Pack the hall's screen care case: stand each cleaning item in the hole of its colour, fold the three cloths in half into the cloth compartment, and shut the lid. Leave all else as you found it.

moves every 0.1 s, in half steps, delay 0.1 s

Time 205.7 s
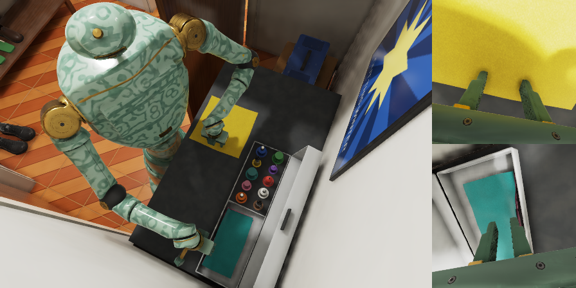C568 R482801264531594486415534539020e400755304 L486824378501600500592499460050e521754441

L468506436
L468506434
L468506436
L468506436
L468506436
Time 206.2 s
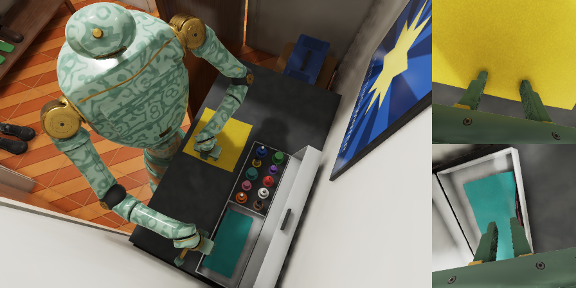C568 R482801264531594486415534539020e400755304 L478824362501600501592499460050e515760425

L470506436498502502500
L470506436
L468506436
L468506436500502502500
L470506436
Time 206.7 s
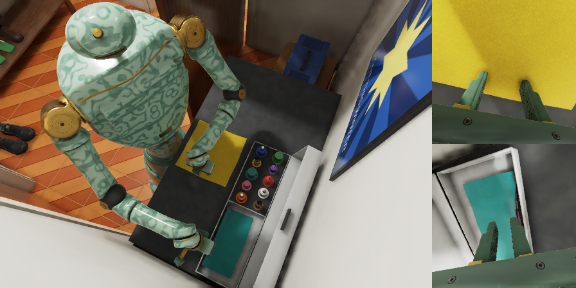C568 R482801264531594486415534539020e400755304 L470824344501600501592499460050e505762406

L470506438
L473506446
L479506455
L484506467
L489506477
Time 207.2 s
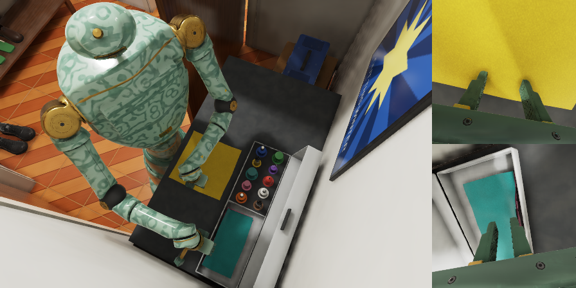C568 R482801264531594486415534539020e400755304 L465824332501600501591499460050e498761395

L491506487
L496506494498502502500
hold
hold
R493500512500500502530 L496496496
